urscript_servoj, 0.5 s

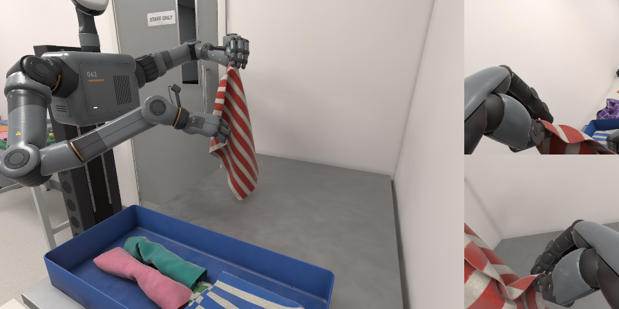R joints 28 33 -39 119 27 -48 88, 569 53 1063, 6 84 -54, 100 -5 3, 0, tips 17 45 121, 24 55 124, 6 55 124, -13 52 121. L joints 98 101 -99 116 5 23 104, 564 147 1268, 31 -57 -76, -55 55 -63, 0, tips 16 -41 123, 24 -53 124, 6 -53 124, -13 -48 121. Torso joints 689. Base. Camera 975 -640 1260, -45 83 -32, 88 47 0
servoj([0.4824, 0.5837, -0.6891, 2.0828, 0.4790, -0.8433, 1.5339]) # right
rq_move(255) # right
set_thumb([0.017, 0.045, 0.121]) # right
set_index([0.024, 0.055, 0.124]) # right
set_middle([0.006, 0.055, 0.124]) # right
set_ring([-0.013, 0.052, 0.121]) # right
servoj([1.7165, 1.7559, -1.7344, 2.0230, 0.0937, 0.3931, 1.8078]) # left
rq_move(255) # left
set_thumb([0.016, -0.041, 0.123]) # left
set_index([0.024, -0.053, 0.124]) # left
set_middle([0.006, -0.053, 0.124]) # left
set_ring([-0.013, -0.048, 0.121]) # left
set_torso([0.689])
set_base([0.000, 0.000, 0.0000])

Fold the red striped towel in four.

servoj([0.5258, 0.6932, -0.6605, 2.1790, 0.4877, -1.0121, 1.5386]) # right
set_thumb([0.019, 0.057, 0.115]) # right
set_index([0.023, 0.045, 0.120]) # right
set_middle([0.006, 0.052, 0.122]) # right
servoj([1.6537, 1.8249, -1.6879, 2.1928, 0.1980, 0.1141, 1.7947]) # left
set_thumb([0.020, -0.063, 0.113]) # left
set_index([0.023, -0.041, 0.120]) # left
set_middle([0.006, -0.047, 0.122]) # left
set_base([0.000, 0.000, 0.0001])
